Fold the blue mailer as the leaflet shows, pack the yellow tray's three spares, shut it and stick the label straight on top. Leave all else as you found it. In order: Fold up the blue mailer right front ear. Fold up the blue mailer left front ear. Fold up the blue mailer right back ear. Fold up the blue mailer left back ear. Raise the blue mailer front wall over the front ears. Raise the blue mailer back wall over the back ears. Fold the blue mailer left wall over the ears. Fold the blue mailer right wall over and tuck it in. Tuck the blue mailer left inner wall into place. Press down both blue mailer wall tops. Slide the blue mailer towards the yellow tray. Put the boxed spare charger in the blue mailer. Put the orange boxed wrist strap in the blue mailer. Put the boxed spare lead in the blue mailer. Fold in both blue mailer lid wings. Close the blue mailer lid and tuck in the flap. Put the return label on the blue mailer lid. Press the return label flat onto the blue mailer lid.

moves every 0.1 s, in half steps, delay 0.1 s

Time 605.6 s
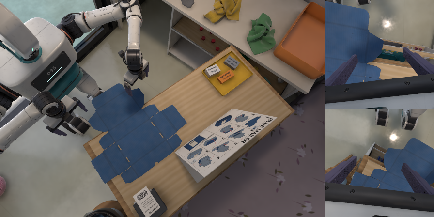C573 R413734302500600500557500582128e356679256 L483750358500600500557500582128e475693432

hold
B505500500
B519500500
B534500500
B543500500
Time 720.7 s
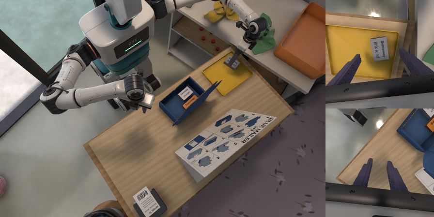C573 R487726316500600500595500470040e415679309 L623757407500600500563500577110e582699470

L501516498501500498460
L501534498500500500460
L500544500500500500460
L499542502
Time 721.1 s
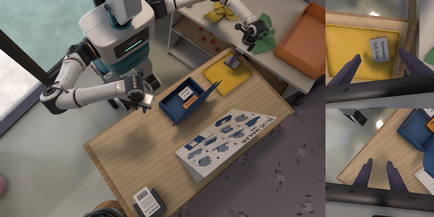C573 R487726316500600500595500470040e415679309 L623760407500600500563500578110e583700470

L500540500500500500476
L500538500
L500538500
L500534500e500506504
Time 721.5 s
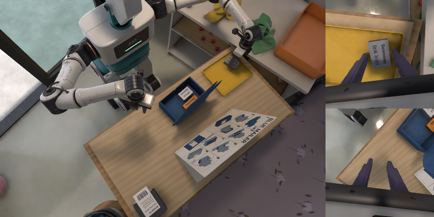C573 R487726316500600500595500470040e415679309 L623769407500600500563500577070e583703471

L500522500e499498502
hold
hold
hold
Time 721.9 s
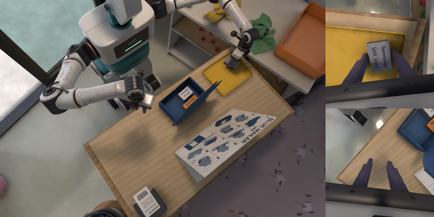C573 R487726316500600500595500470040e415679309 L623774407500600500563500577067e583703471

hold
hold
L500500500500500500480
hold
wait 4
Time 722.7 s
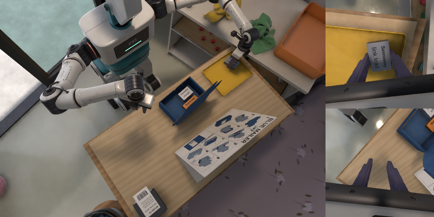C573 R487726316500600500595500470040e415678309 L623774407500600500563500577053e583703471

L496474500
L489428499500500500490
L462410496
L421432488500502500500
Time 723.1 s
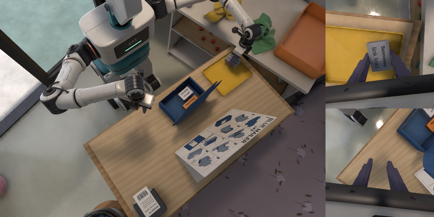C573 R488726316500600500595500470040e415678309 L621764407500600499563500578053e583701471

L397460478500504500500
L391474463501504503500e496484498
L391478450501504503500e500474475
L395480443501504503500e502472458
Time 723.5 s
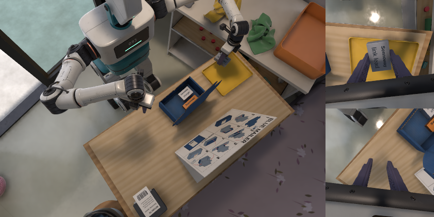C573 R487726316500600500595500470040e415679309 L599755400501600500565500576053e581698474

L397482437499506502500e502472449
L399486434499506502500e498466438
L401488430
L403488427499504502500
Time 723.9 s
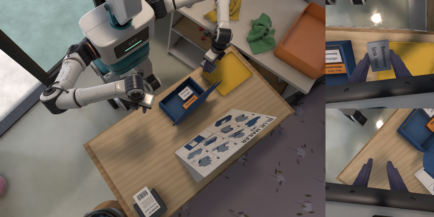C573 R488726316500600500595500470040e415678309 L580752388501600500568499574053e582691463

L404490425499506502500
L407490422e479470410
L412492418499504502500e470470406
L416492415499506502500e465478403
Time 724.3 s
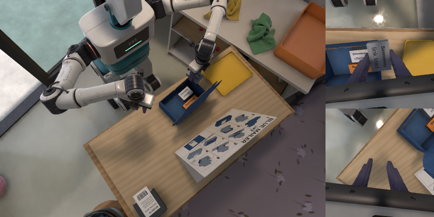C573 R487726316500600500595500470040e415678309 L557749369501600501570499572053e579684444

L420496411e459486402
L425500407497504501500e452492403
L432504401497504501500e444500403
L444508396497504501500
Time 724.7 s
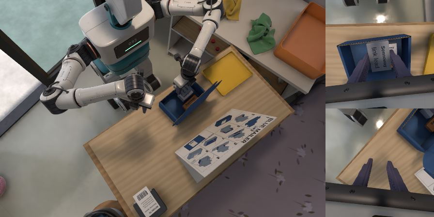C573 R487726316500600500595500470040e415678309 L540748349500600501572499569053e569681421

L462508417
L483504459498502499500
hold
hold
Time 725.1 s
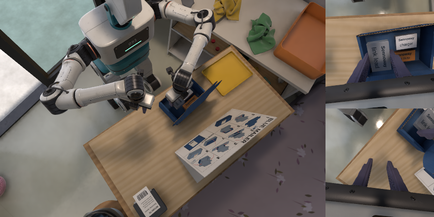C573 R487726316500600500595500470040e415678309 L532750336500600501574499568053e559683405

hold
hold
hold
L503500499
hold
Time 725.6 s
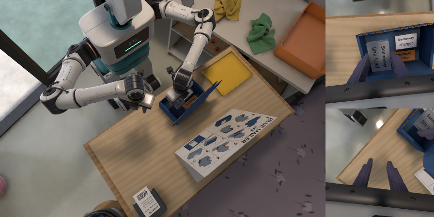C573 R487726316500600500595500470040e415679309 L533750336500600500574500568053e559683406

hold
hold
L500538500
L500578500
L502592501
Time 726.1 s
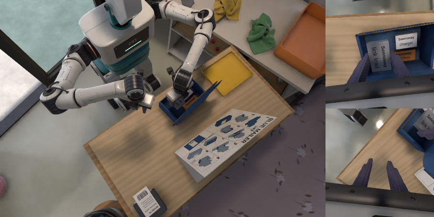C573 R487726316500600500595500470040e415678309 L533753335500600500574500568053e560684405

L500584500e510532494
L500568500
L500546500
L500522500
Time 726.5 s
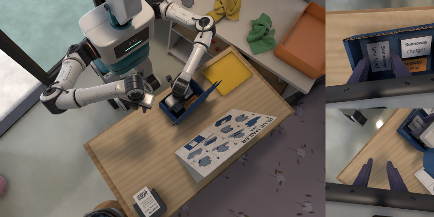C573 R487726316500600500595500470040e415678309 L533771336500600500574500568053e562692404

hold
L500500500
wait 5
L498498499
hold
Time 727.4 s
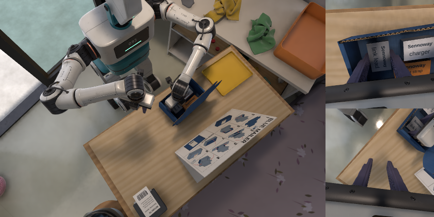C573 R487726316500600500595500470040e415678309 L533774336500600500574500568053e563693403

hold
hold
L500500500500500500512
hold
hold
